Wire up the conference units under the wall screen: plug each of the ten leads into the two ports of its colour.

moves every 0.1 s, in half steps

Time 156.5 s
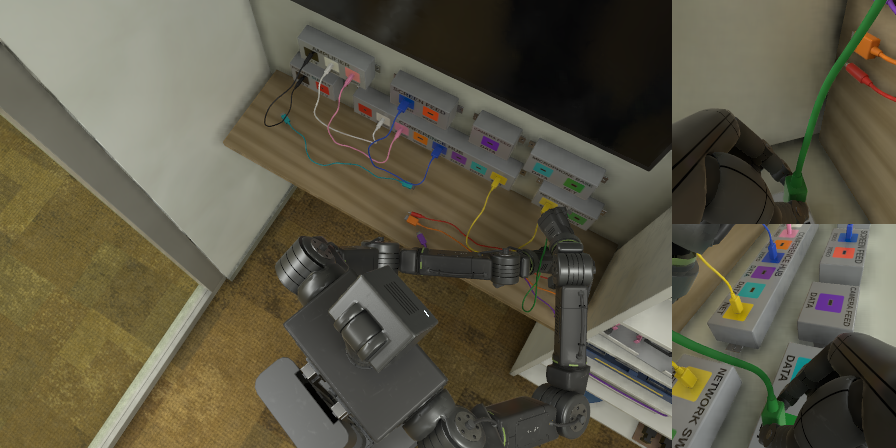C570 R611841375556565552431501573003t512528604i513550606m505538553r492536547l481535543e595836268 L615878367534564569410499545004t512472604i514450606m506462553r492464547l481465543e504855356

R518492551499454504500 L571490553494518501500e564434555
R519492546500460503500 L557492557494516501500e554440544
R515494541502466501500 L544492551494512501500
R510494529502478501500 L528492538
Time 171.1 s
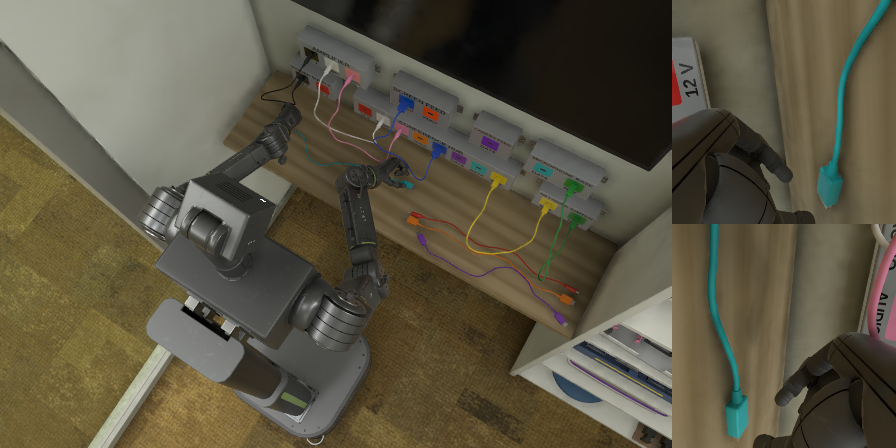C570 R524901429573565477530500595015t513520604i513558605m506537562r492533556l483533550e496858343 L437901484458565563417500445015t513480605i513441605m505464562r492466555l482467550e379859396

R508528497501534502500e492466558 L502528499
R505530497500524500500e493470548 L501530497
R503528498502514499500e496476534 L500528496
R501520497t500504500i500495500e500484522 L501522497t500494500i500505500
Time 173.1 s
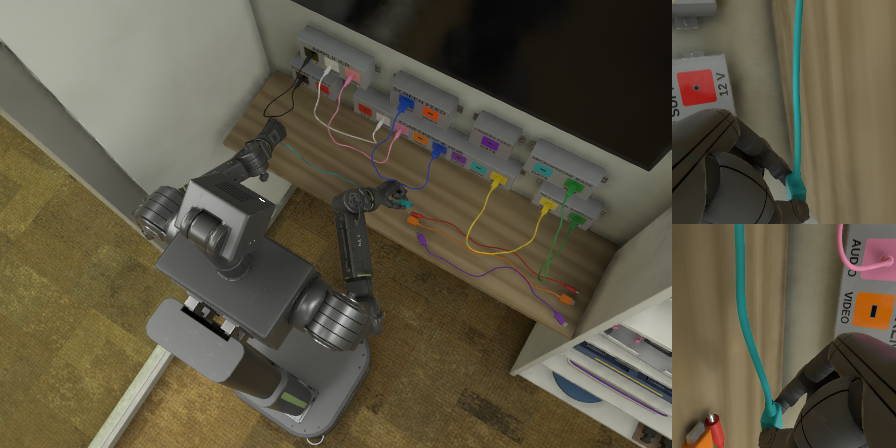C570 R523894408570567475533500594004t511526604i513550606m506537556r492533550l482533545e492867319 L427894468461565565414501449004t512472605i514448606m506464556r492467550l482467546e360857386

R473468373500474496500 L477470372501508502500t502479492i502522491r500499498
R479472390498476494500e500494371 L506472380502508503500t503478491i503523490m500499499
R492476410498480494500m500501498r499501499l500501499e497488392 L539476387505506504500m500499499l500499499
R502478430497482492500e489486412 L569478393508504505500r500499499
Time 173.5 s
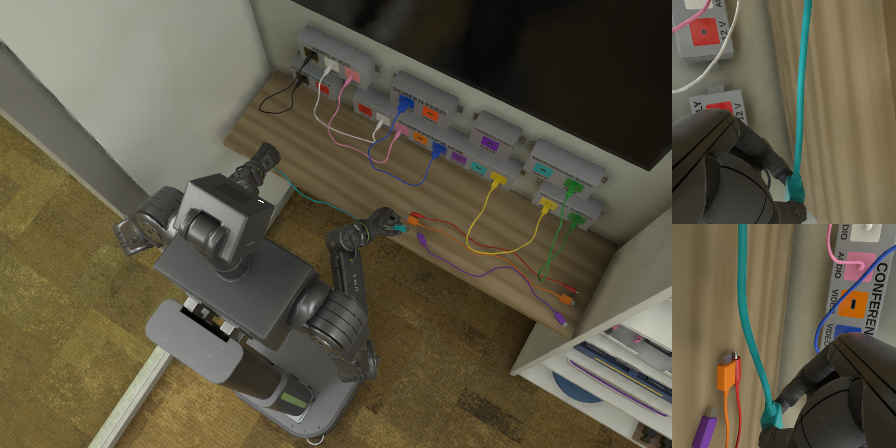C570 R518888386575565488517499599004t511526604i513550606m506537554r492534549l482534544e490867295 L426888445465564568411500454004t511471604i513448606m506463553r492466548l482466544e353855374

R510478441498484489500e482486424 L589480398508504505500
R512480449498484489500e489484431 L596478402509504503500
R514480451500486488500r500501499 L597480407508504505500
R511484457499488491500 L583482418507504503500e579530435
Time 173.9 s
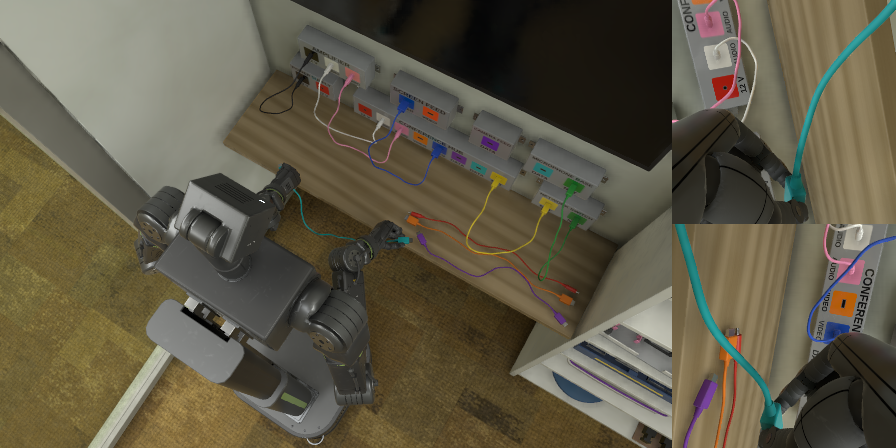C570 R520884377580560495507500600005t511526604i513550606m506538552r491534548l482535543e489864283 L442884428465559572410500456004t511472605i513448606m506463553r492465547l482465543e365863364

R508488469500490493500 L564486437507504503500r499499499l500499499e564518437
R504492481500494496500 L539490461
L519496481
hold
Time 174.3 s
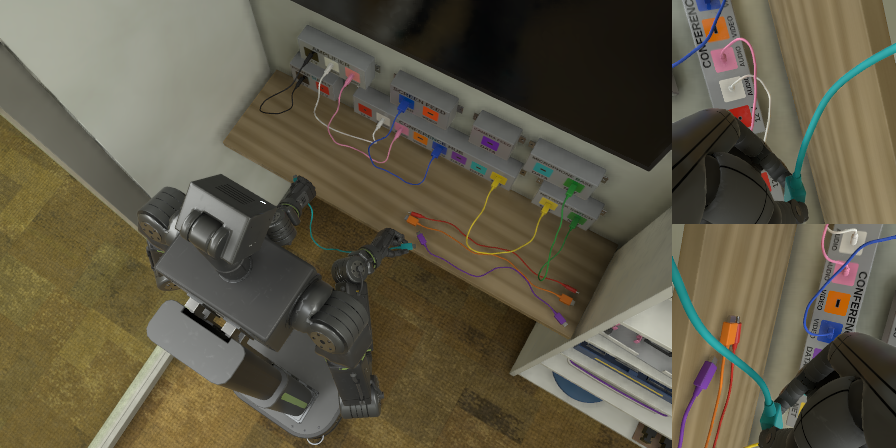C570 R521883373582558499502499600005t511526604i513550606m506538552r491535547l482535543e491862277 L451882419465557574410500457004t511472605i513448606m506463553r491464547l481464543e374865356

hold
hold
hold
hold
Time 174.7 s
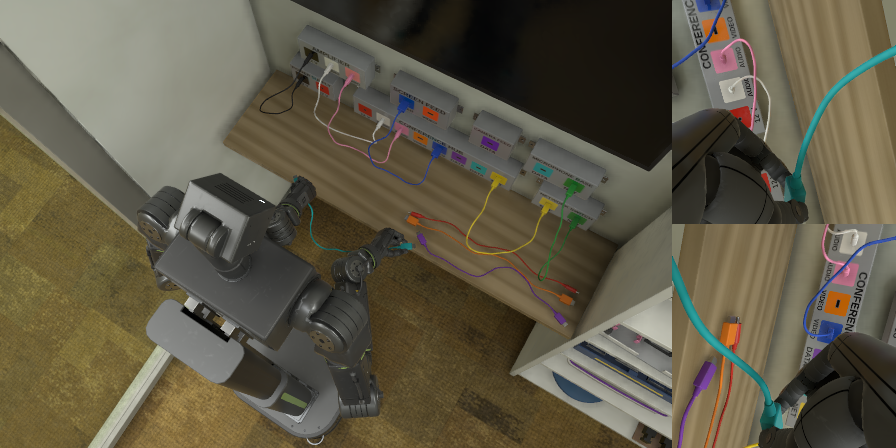C570 R521883373582557498502500600005t511526604i513550606m506538552r491535547l482535543e491862277 L451883419465557574409500458004t511472605i513448606m506463553r491464547l481464542e374865356

hold
R500500500 L498502501
hold
hold
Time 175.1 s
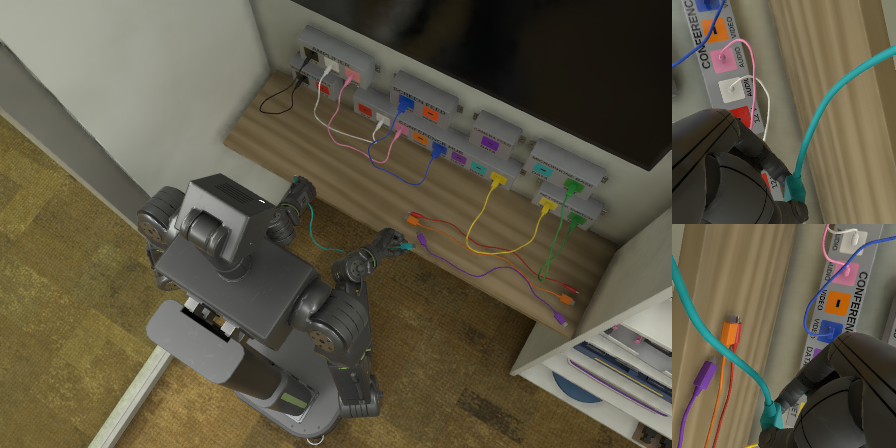C570 R521883373582557498502500600005t511526604i513550606m506538552r491535547l482535543e491862277 L451883419465557574409500458004t511472605i513448606m506463553r491464547l481464542e374865356

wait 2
B500499500
B501493500
B503483501
B505471501
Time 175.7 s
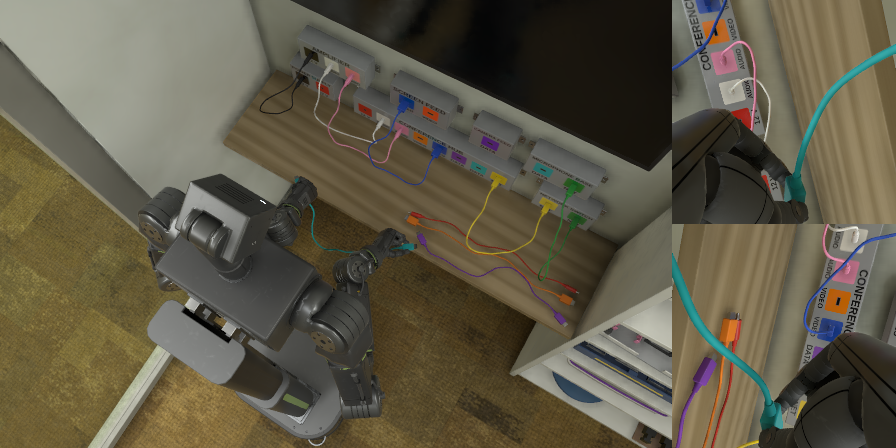C570 R523882373582557498502500600005t511526604i513550606m506538552r491535547l482535543e494862276 L452883419465557574410501457004t511472605i513448606m506463553r491464547l481464542e377865354

B506460501
B508450501
B509444502
B510441502
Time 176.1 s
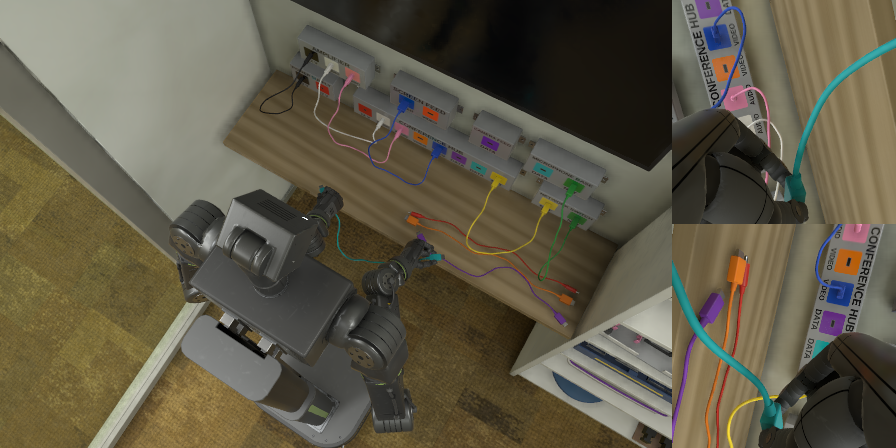C570 R543883364582557499502500600005t511526604i513550606m506538552r491535547l482535543e513862268 L472883410465557574410500457004t511472605i513448606m506463553r491464547l481464542e396865346

L498500501 B509440502
B509441502
B509445502
B508452502
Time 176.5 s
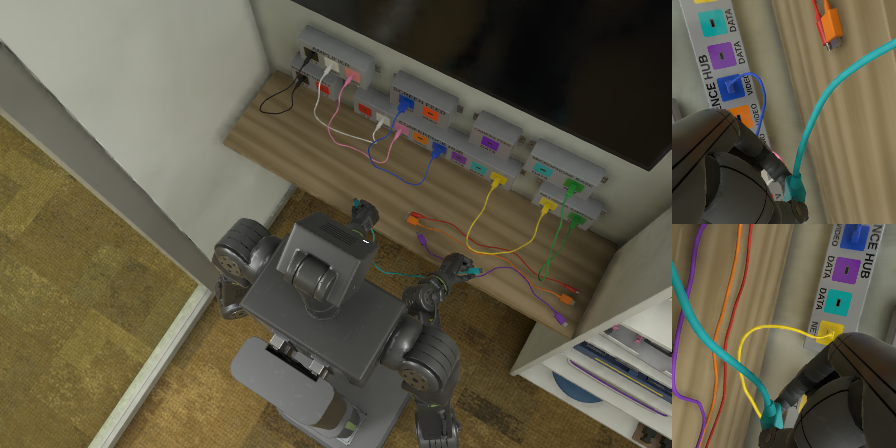C570 R563883356582558499501500600005t511526604i513550606m506538552r491535547l482535543e537862258 L492883401464557574410500457004t511472605i513448606m506463553r491464547l481464542e418865336

B506462502
B504473501
B503485500
hold
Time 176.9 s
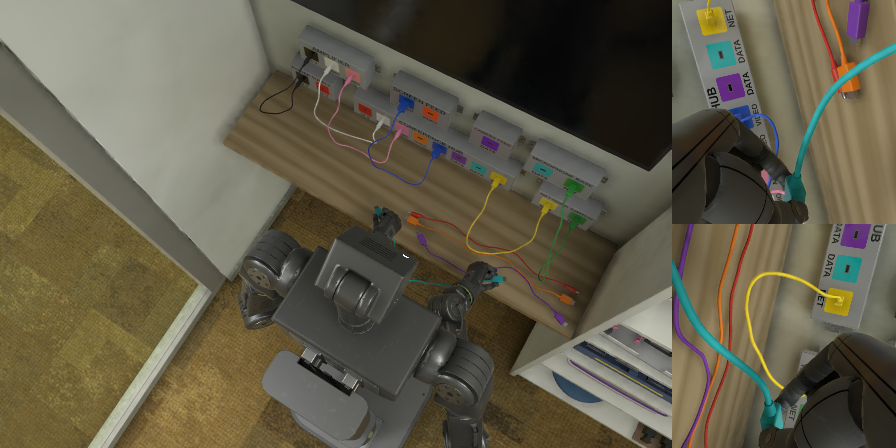C570 R578883350582558500501500600005t511526604i513550606m506538552r491535547l482535543e548862254 L506883395464557574410500456004t511472605i513448606m506463553r491464547l481464542e430865331

Lt502478491
hold
hold
hold
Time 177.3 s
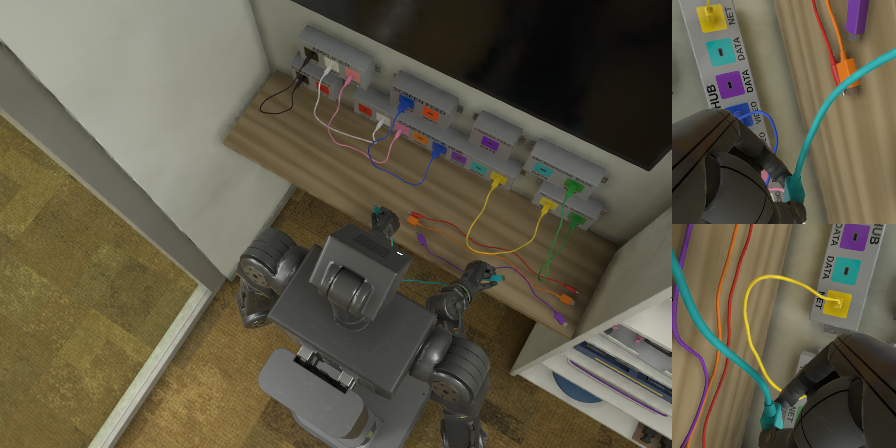C570 R577883351582557499501500600005t511526604i513550606m506538552r491535547l482535543e548862254 L505883396464557574410500456004t510472604i513448606m506463553r491464547l481464542e430865331

hold
hold
hold
R499490506500496500500 L506500494500504500500t505478491
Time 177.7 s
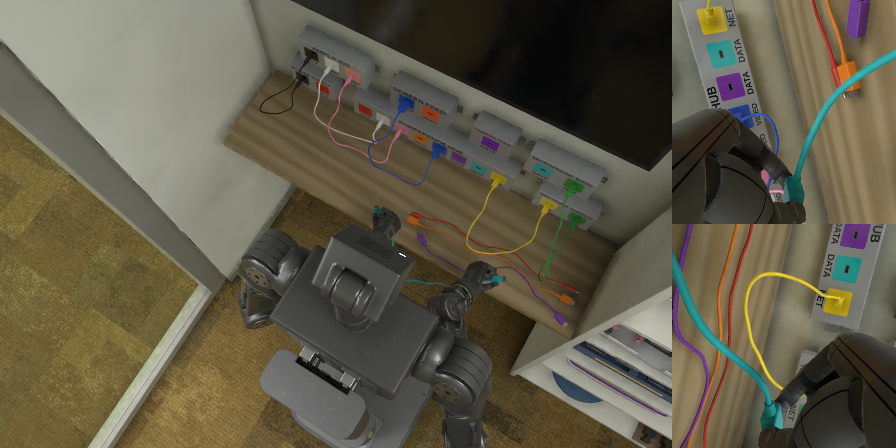C570 R577883350582557499501500600005t511526604i513550606m506538552r491535547l482535543e548862254 L506883395464557574410500456004t509471604i513448606m506463553r491464547l481464542e430865331

R503480512500490500500 L516500488500510500500
R509464522498482501500 L533498474500520500500
R516450533499474503500 L548498463497530499500
R520434544498466504500 L561498455497538499500
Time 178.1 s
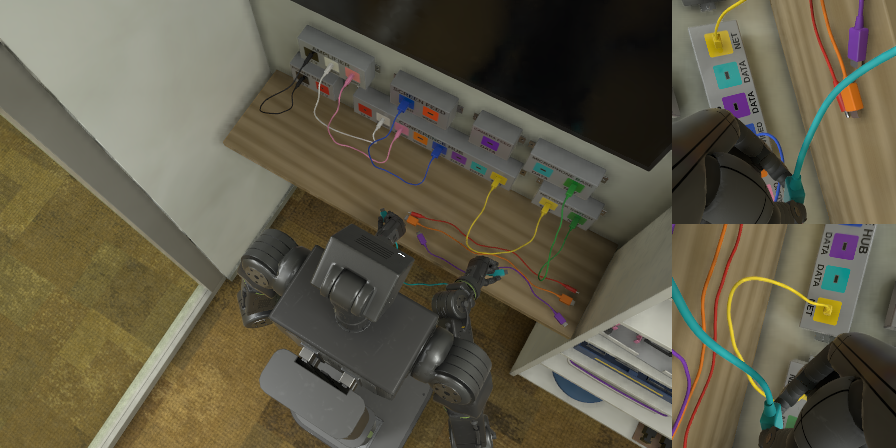C570 R578879353581558505494500600005t511526604i513550606m506538552r491535547l482535543e554862255 L510883393470557576407500463004t510472604i513448606m506463553r491464547l481464542e430865331

R523424552498460504500 L572500450497544499500
R526418557498456504500 L577500454497546499500
R524416558499456506500 L582498465497548499500
R526414557499456506500 L587492493494546499500
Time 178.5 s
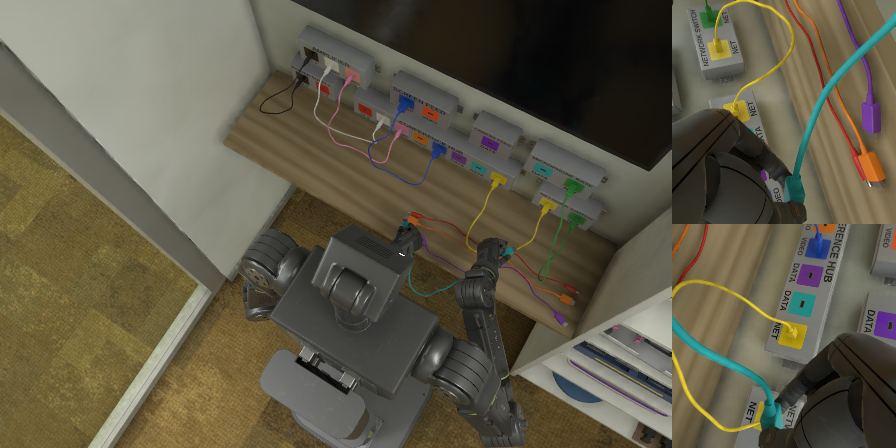C570 R583864364576560525468501595005t511526604i513550606m506538552r491535547l482535543e572858263 L525883384492558581400499491004t510472604i513448606m506463553r491464547l481464542e432866336

R524414558499456506500 L591488521494544499500
R525414560498454504500 L595484554493542500500
R525416560498454504500 L596482574493540500500
R529424562499456506500 L597480588491540501500
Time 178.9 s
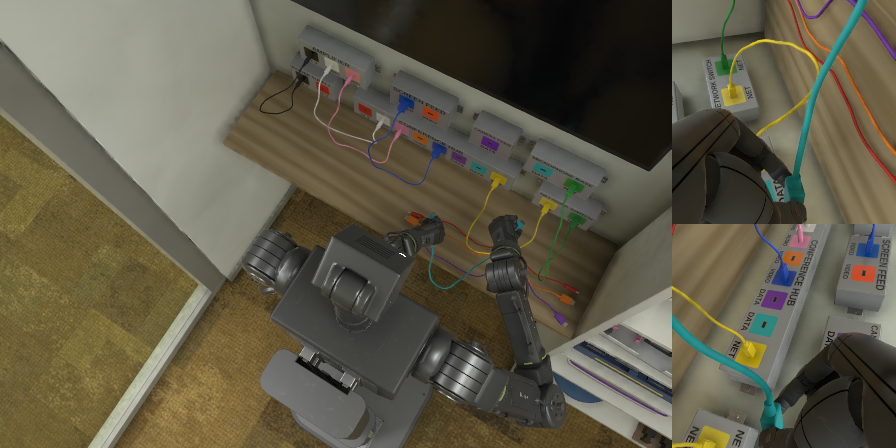C570 R587850375565563543444502583005t511526604i513550606m506538552r491535547l482535543e590849272 L542881391512561578401499516004t510472604i513448606m506463553r491464547l481464542e441866353

R533434564499456506500 L593480593491540501500
R538450568499456506500 L586480592491542501500
R540464572499458506500 L576482592493540500500
R538478568500464504500 L564484583493536500500
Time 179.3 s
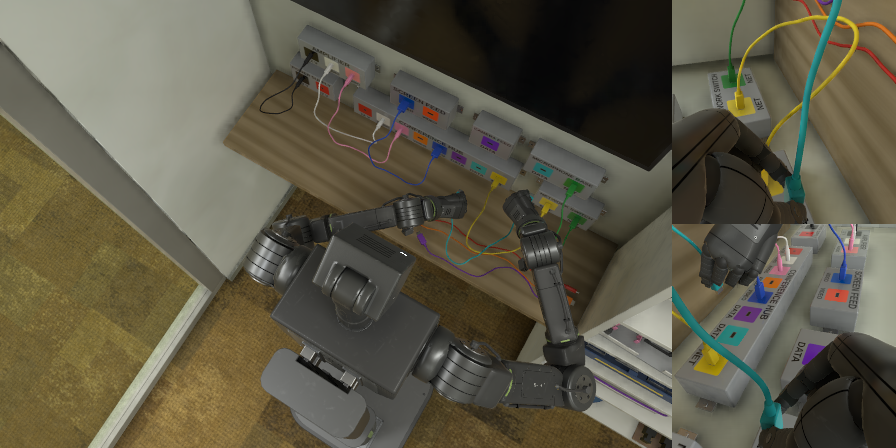C570 R592841387550565557424501565005t511526604i513550606m506538552r491535547l482535543e601838281 L559879406530564570408499540004t510472604i513448606m506463553r491464547l481464542e452859376

R535486560500472504500 L550486572494530499500
R525492543501482502500 L533490553496520500500
R514494526501490502500 L518492533497512499500
R505496511 L508494516
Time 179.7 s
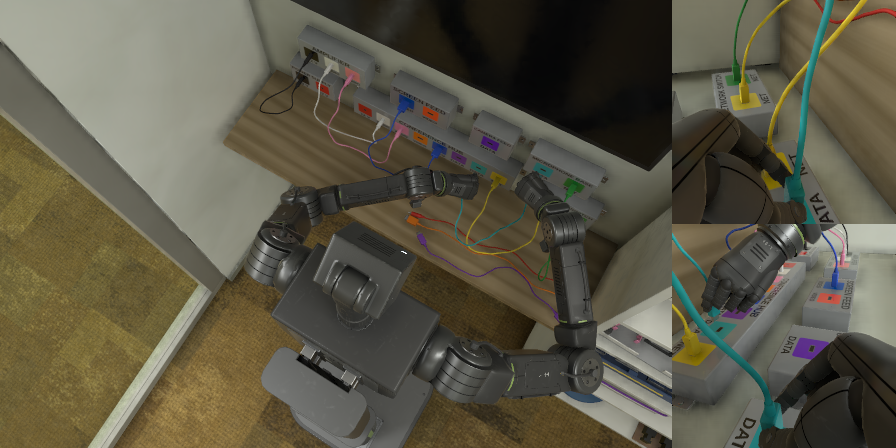C570 R598840397541566563416500554005t511526604i513550606m506538552r491535547l482535543e604834289 L566877416539566564415500552004t510472604i513448606m506463553r491464547l481464542e457850389

hold
hold
hold
hold
hold
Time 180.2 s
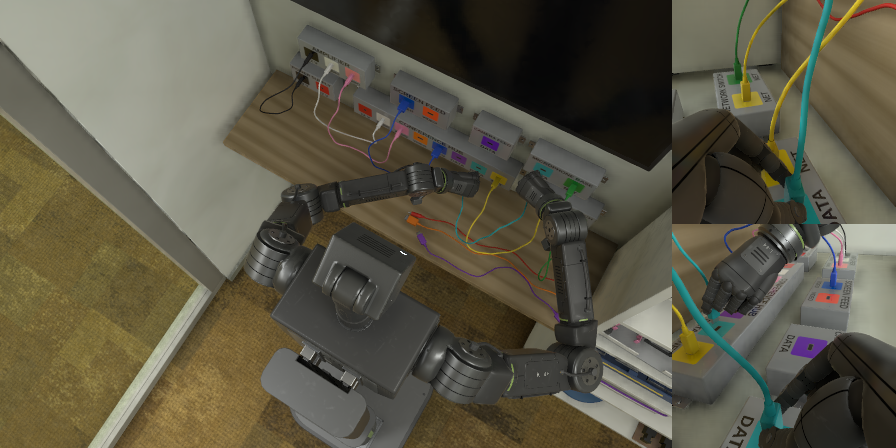C570 R598839397540566563416500554005t511526604i513550606m506538552r491535547l482535543e604834289 L567877417540566563415500553004t510472604i513448606m506463553r491464547l481464542e457849390

R496498500
L494498499
R494498499 Lt505478491i504522491
hold
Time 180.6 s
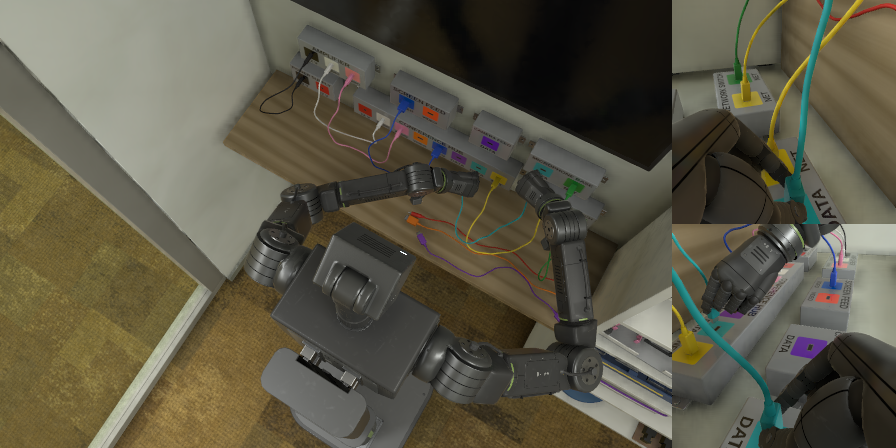C570 R598839397540566563416500554005t511526604i513550606m506538552r491535547l482535543e603834290 L567877417540566563415500553004t511471604i513448606m506463553r491464547l481464542e457849390

hold
hold
R502498503498500501500 L501498502504500491500
R504500507498502504500 L501498506507498481500
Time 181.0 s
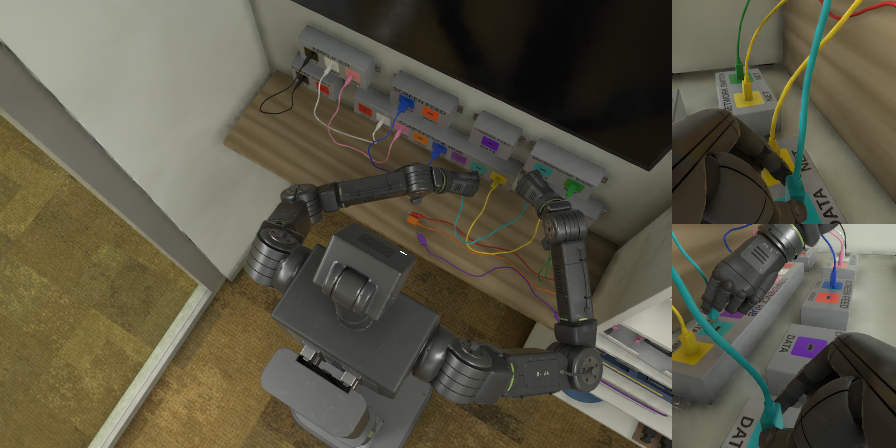C570 R598839398540567563416499554005t511526604i513550606m506538552r491535547l482535543e603834290 L567877417541565564415502553004t511471604i514448606m506463553r491464547l481464542e457849390

R508500509499504506500 L503498508508498476500
R508500509499504506500 L503500508508496476500
R505498508 L501498506507498481500
R503498505 L502498503
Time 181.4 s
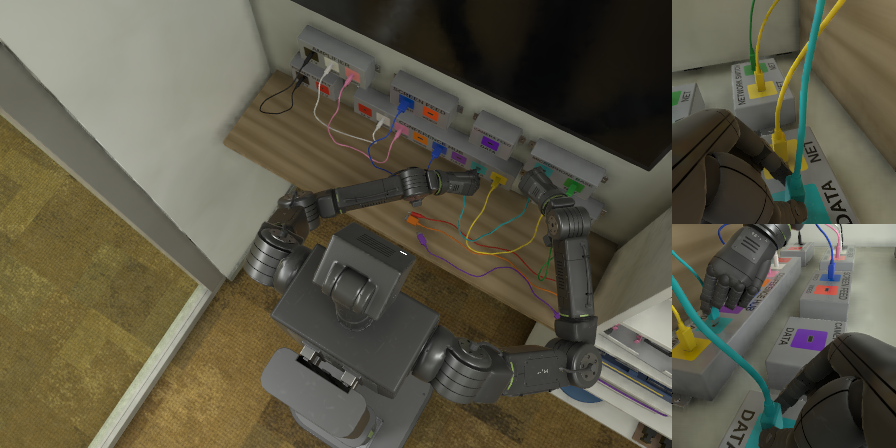C570 R599840399539568562417497555005t511526604i513550606m506538552r491535547l482535543e603834292 L568876419548556567415511552004t511471604i514448606m506463553r491464547l481464542e455852386

R502498503 L502498503
hold
R499498503500500500500 L499498503
R500498504 L500498504
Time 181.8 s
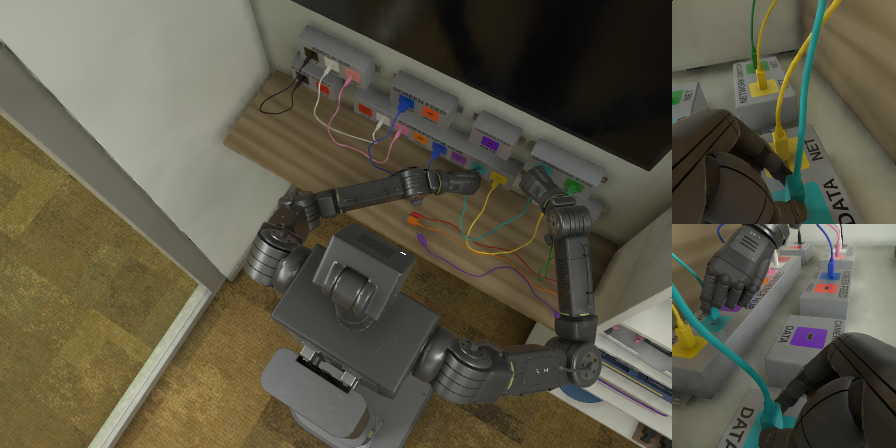C570 R600840400539568562417497555005t511526604i513550606m506538552r491535547l482535543e603834292 L568876419549555568415511552004t511471604i514448606m506463553r491464547l481464542e455852386

R503500508 L503498508t506478491
R504500510 L504500510
L504500510
hold
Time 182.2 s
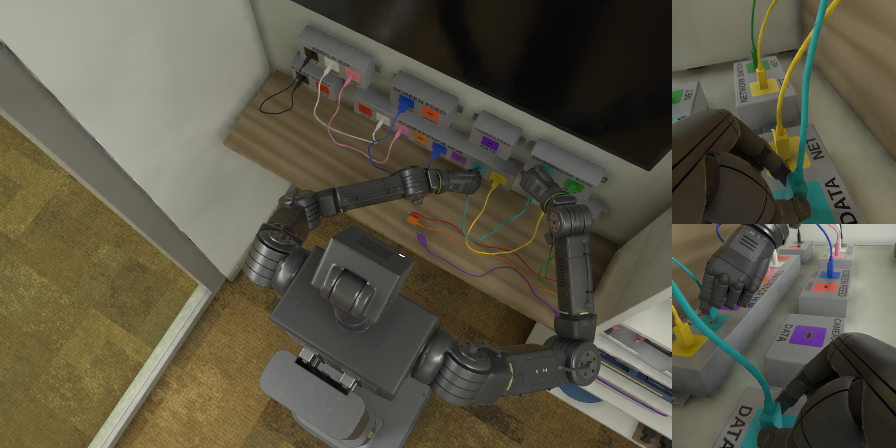C570 R600839400539568562417497555005t512526605i513549606m506538552r491535547l482535543e603834294 L569876420549555568415511552004t514471604i514448606m506463553r491464547l481464542e456851387

R503502505 Lt502478491
hold
R503502505
hold
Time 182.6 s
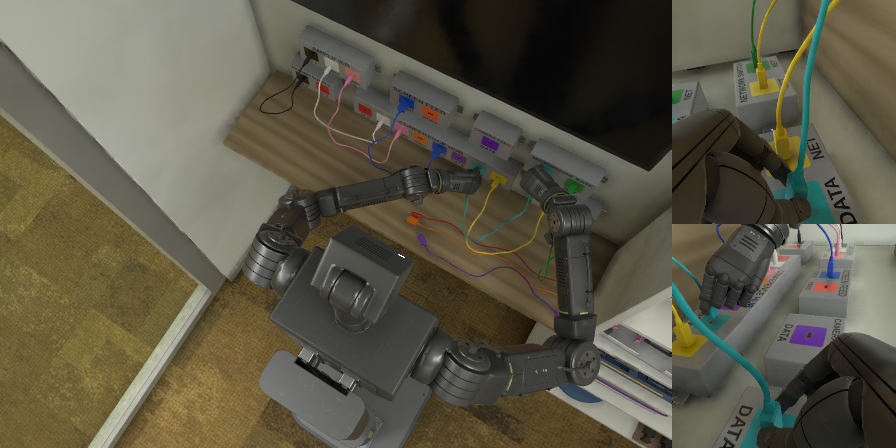C570 R600839400539568562417497555005t513526605i513549605m506538552r491535547l482535543e603834294 L569876420549555568415511552004t514471604i514448606m506463553r491464547l481464542e456851387

Lt501478491
Rt501521492i504479491r500501500 Lt500479492i502522491
R502500503t501519493i504481492 L499500503t500481493i502520492
R500500500t500518494i503482493 L497500495t500482493i500519492
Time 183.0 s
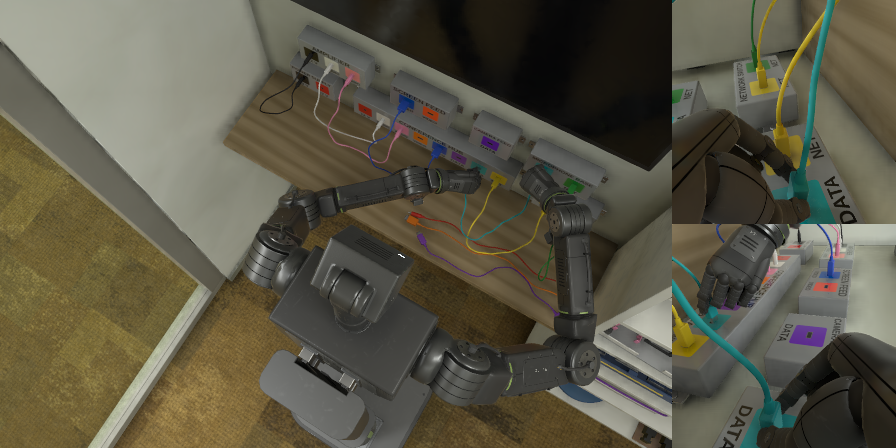C570 R600839400539568562417497555005t513526604i513550606m506538552r492536547l482535543e603834294 L569876420549555568415511552004t513471604i515448606m506463553r491464547l481464542e456851387

R498500497t500517494i503483493 L492498486t500483494i498518493
R497498495i503483494 L487498482t502484494
Rt500516495i503484494 L488498484i503517494
hold
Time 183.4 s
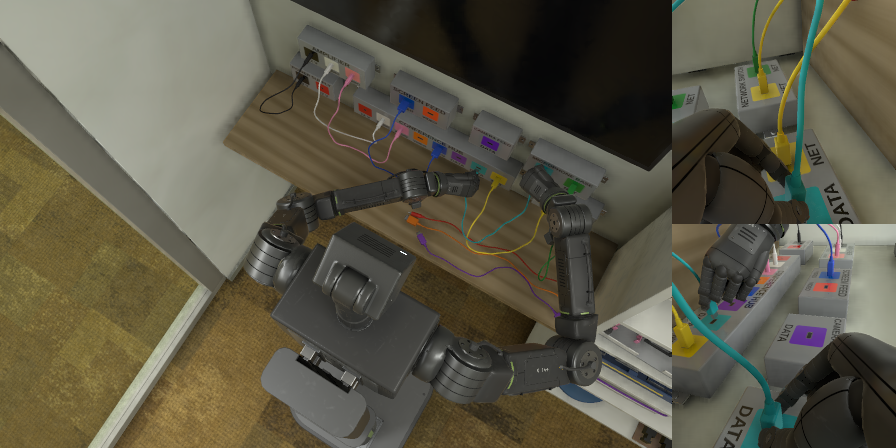C570 R600839400539568562417497555005t511526604i513550606m506538552r492536547l482535543e603834293 L567876417549555568415511552004t512472605i513448606m506463553r491464547l481464542e454853386

Lt502484495
Rt501515495 Li503516494
Lt501485495
hold
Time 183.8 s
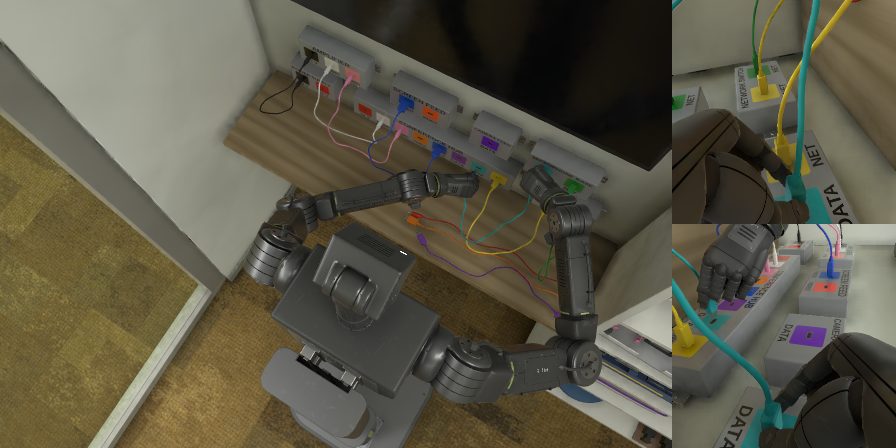C570 R600839400539568562417497555005t511526604i514550606m506538552r492536547l482535543e603834293 L567876417549555568415511552004t512472605i514448606m506463553r491464547l481464542e454853385

hold
hold
R495498496
hold
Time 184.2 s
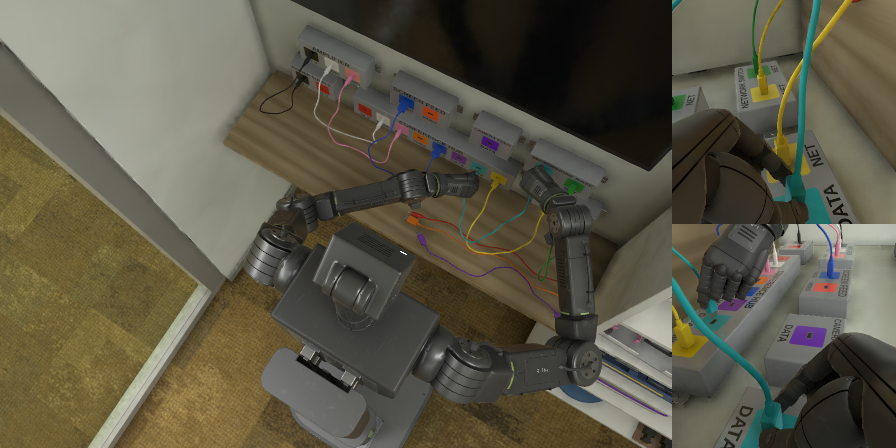C570 R600839400539568562417497555005t511526604i513550606m506538552r492536547l482535543e603834292 L567876417549555568415511552004t511472605i514448606m506463553r491464547l481464542e454853385

hold
hold
L500498500495500508500
L502498503490502514500
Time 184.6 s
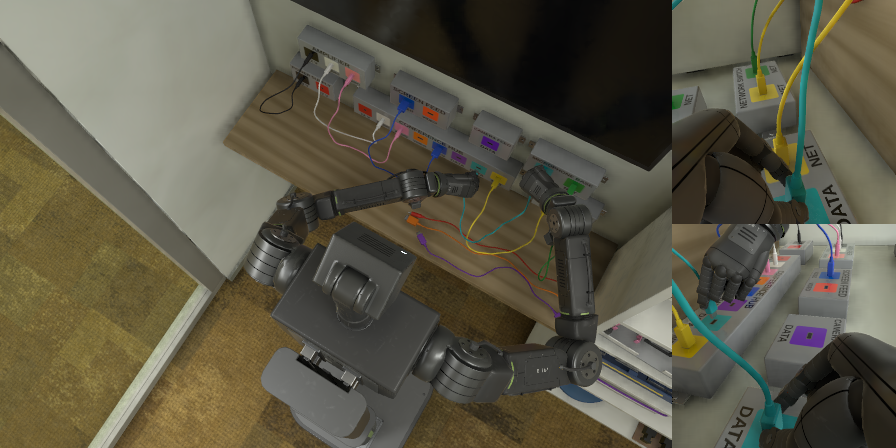C570 R600839400539568562417497555005t511526604i513550606m506538552r492536547l482535543e603834292 L567877417547557567415510552004t511472605i514448606m506463553r491464547l481464542e454853385

L504498507487502517500
L503498508487502517500
Rt503515496 L501498506490502514500
L500498504
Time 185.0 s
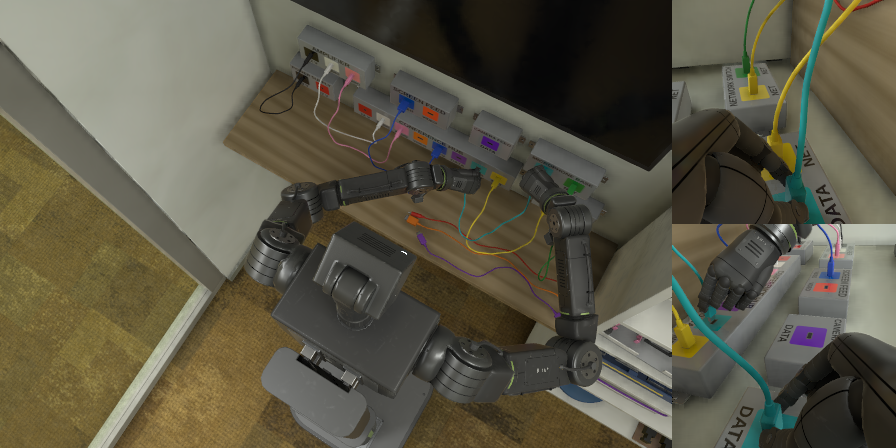C570 R600839400539568562417497555005t511526605i513550606m506538552r492536547l482535543e603834292 L568877419542566562415505552004t511472605i514448606m506463553r491464547l481464542e457849390

L499498503
L499498503
hold
L499498503
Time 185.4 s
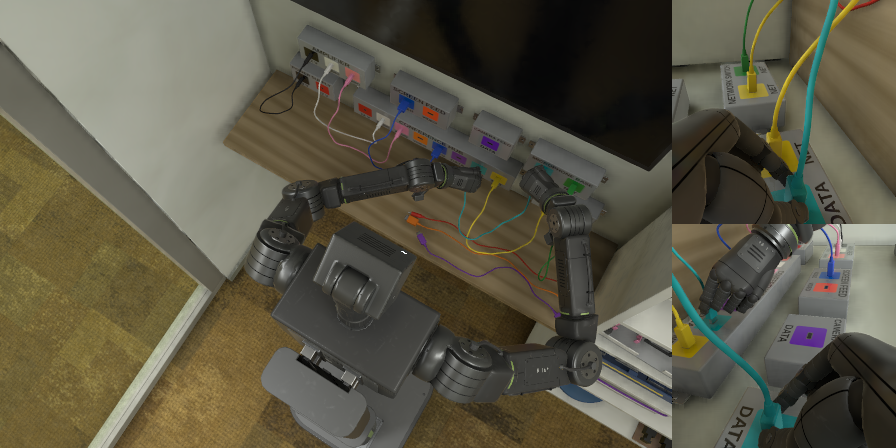C570 R600839400539568562417497555005t511526605i513550606m506538552r492536547l482535543e603834292 L568877420542567561415505552004t511472605i514448606m506463553r491464547l481464542e458848391

L499498503
L498498504
hold
L500498500
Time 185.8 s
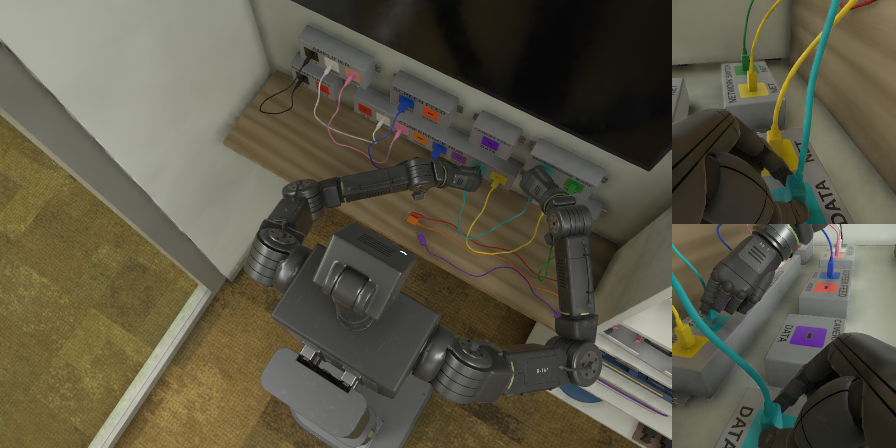C570 R600839400539568562417497555005t511526605i513550606m506538552r492536547l482535543e603834292 L569877420542567561415505552004t511472605i514448606m506463553r491464547l481464542e458847392

L503498498
R496498498
R498498501 L501498502
R501500502 L500498507
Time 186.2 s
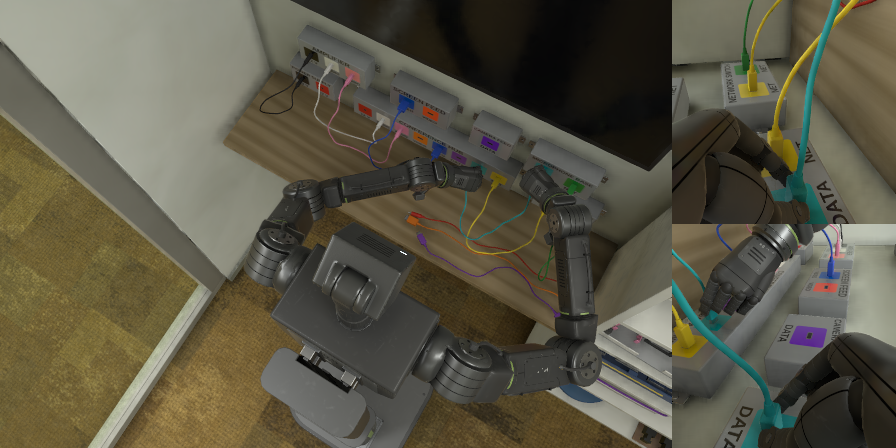C570 R600839400539568562417497555005t511526605i514550606m506538552r492536547l482535543e603834292 L569877420542567561415505552004t512472605i514449606m506463553r491464547l481464542e459847391

hold
Li501514495
hold
hold
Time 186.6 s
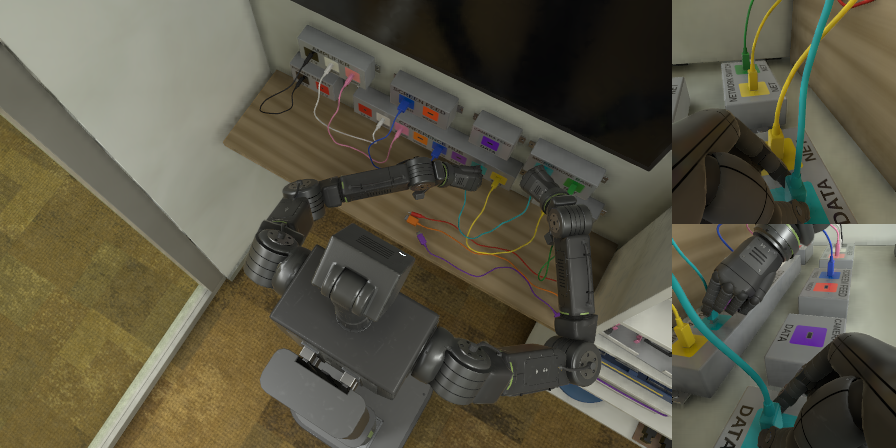C570 R600839400539568562417497555005t512526605i514550606m506538552r492536547l482535543e603834293 L569877420542567561415505553004t512472605i513448606m506463553r491464547l481464542e459847392

R498500501
hold
R499500503t503518493i503482492m500500501 Lt501481493i503518494r500500501
R501500506499498498500t504528488i505473486 L501502506503500501500t503472487i505526488l501501501
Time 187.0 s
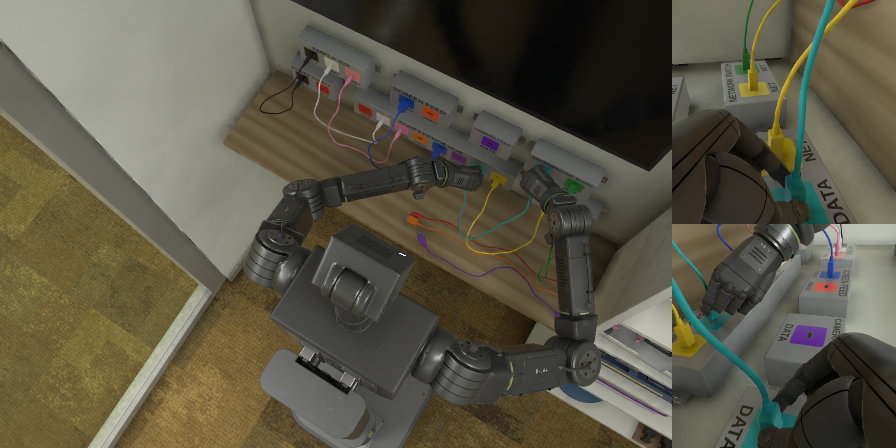C570 R600839400539568562417497555005t512526605i516549606m506538553r492536547l482535543e603834293 L569877420542567561415505553004t512472605i513448606m506463553r491464547l481464542e459847392

R502500511498496497500t505531485i505470483 L504504510504502502500t503468484i506530484
R503502512 L506504513502502503500
R506502517t504531485 L507504515i506531484r500499499
R510502520m500500499 L508504516501500502500l500500499
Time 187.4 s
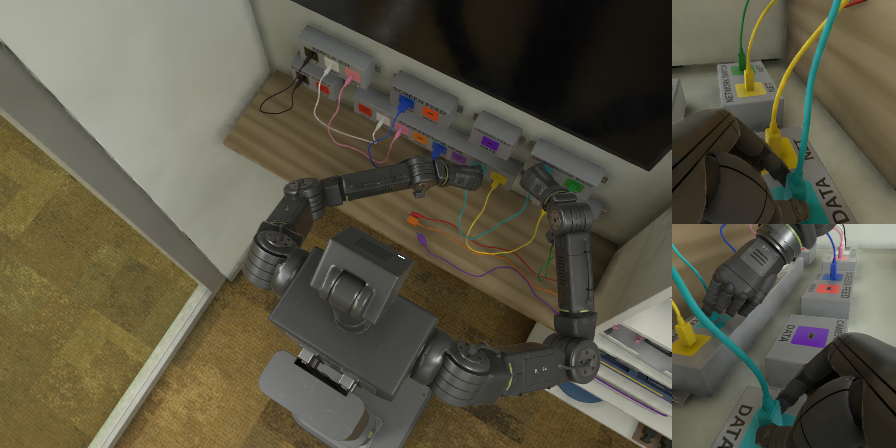C570 R600840401539568562416499554004t514527605i514549605m506538553r492536547l482535543e603834295 L569877421542567562416503554003t512471604i514449606m506463553r491464547l482465543e460846393

R511502521 L509504518
R513504520500500500500
Rt500531485
hold
